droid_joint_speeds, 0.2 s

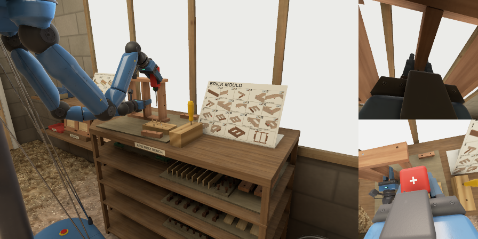R joints -14 29 117 1 -101 0, 637 -79 294, 69 18 -70, 25 -97 0, 46. L joints -18 14 76 -90 -33 -90, 713 132 125, 97 25 0, -25 97 0, 22. Torso joints 642. Base. Camera -122 -1107 455, 63 71 -30, 74 -67 -3

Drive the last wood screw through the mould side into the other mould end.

[0.31, -0.44, 0.09, 0.21, 0.35, -0.22, 0.61, 0.00, 0.00, 0.00, 0.00, 0.00, 0.00, 1.00, 0.000, 0.000, 0.000, 0.00]
